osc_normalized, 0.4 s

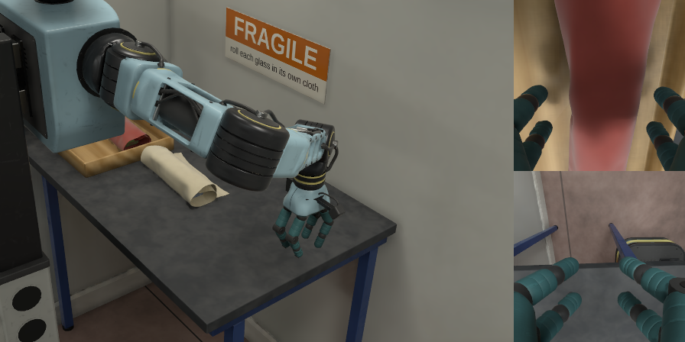R 340 -383 152, 0 0 -100, -100 0 0, 35, tips 18 -25 131, 19 25 131, -19 25 131, -19 -25 131. L 383 503 63, 13 0 -99, 99 2 13, 93, tips 18 55 131, 19 -53 132, -19 -53 132, -19 54 132. Base. Camera -395 -1102 896, 56 66 -50, 78 -62 5

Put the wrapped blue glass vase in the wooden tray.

[0.000, 0.000, 0.000, 0.000, 0.000, 0.000, 0.38, 0.000, 0.000, 0.000, 0.000, 0.000, 0.000, 0.000, 0.000, 0.000, 0.000, 0.000, 0.000, 0.011, -0.285, 0.244, -0.005, 0.034, -0.006, -0.68, 0.005, -0.010, 0.001, 0.000, 0.008, -0.002, 0.000, 0.009, -0.002, 0.000, -0.011, -0.002, 0.000, 0.000, 0.000]
